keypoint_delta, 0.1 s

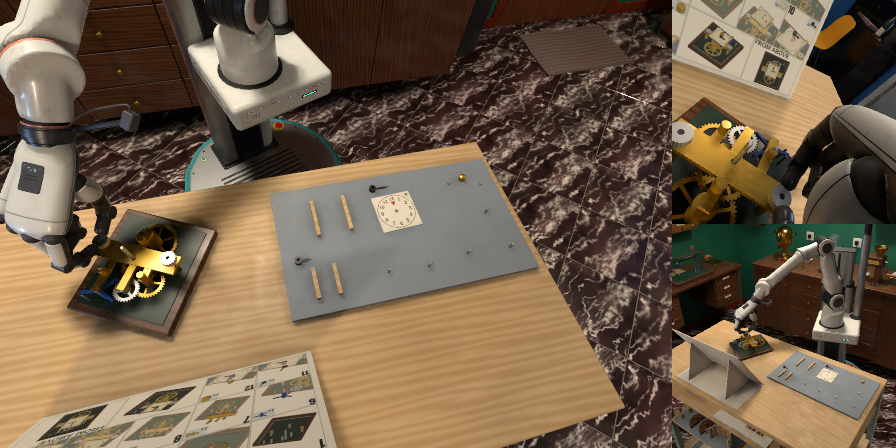R -387 594 282, 1 100 -1, -24 -1 -97, 7, tips 21 45 154, 26 84 156, 9 64 102, -14 59 90, -31 58 81. Base. Camera 661, 4 87 49, 100 -5 0

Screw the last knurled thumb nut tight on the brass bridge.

R502501500501500508497500493t501494500i501505500m500500499r500500500l501500499 B500500500
